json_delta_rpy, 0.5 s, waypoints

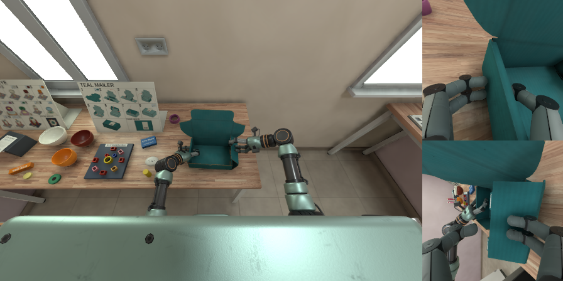R 475 -106 127, 15 83 -54, 9 -55 -83, 44, tips 0 -31 130, 12 30 131, -12 29 130. L 518 106 22, 69 -38 -62, -29 -93 24, 15, tips 0 16 128, 12 -16 128, -12 -16 129. Base. Head 0 57. Camera 120 -1 738, 54 0 -84, 0 -100 0

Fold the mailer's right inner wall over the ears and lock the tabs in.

{"right": {"position": {"x": 0.0, "y": 6.9, "z": -3.7}, "rotation": {"roll": 7.6, "pitch": -1.4, "yaw": 0.7}, "thumb": {"thumb_x": 0.0, "thumb_y": 0.1, "thumb_z": 0.0}, "index": {"index_x": 0.0, "index_y": 0.2, "index_z": -0.5}, "middle": {"middle_x": 0.0, "middle_y": 2.1, "middle_z": 2.2}}, "left": {"position": {"x": -1.0, "y": -0.8, "z": -5.8}, "rotation": {"roll": -0.1, "pitch": -1.3, "yaw": -0.1}, "grip": 0.11, "thumb": {"thumb_x": 0.0, "thumb_y": -1.0, "thumb_z": 0.0}, "index": {"index_x": 0.0, "index_y": -0.2, "index_z": 0.0}, "middle": {"middle_x": 0.0, "middle_y": -0.3, "middle_z": 0.2}}, "base": {"forward": 0.0, "left": 0.1, "turn_left": 0.0}}
